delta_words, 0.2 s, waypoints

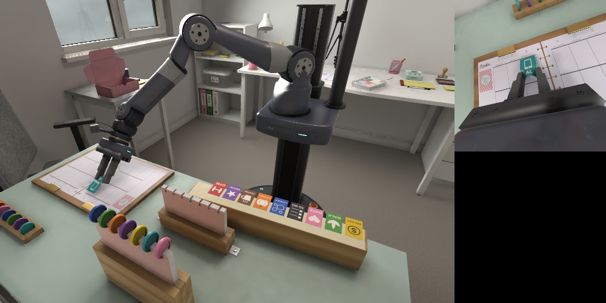R -400 476 605, -34 71 -62, -87 0 49, 26. Base. Camera 1293, -1 53 85, 100 1 0

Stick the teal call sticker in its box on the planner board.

R left 1 down 5 tipaway 0 B500500500
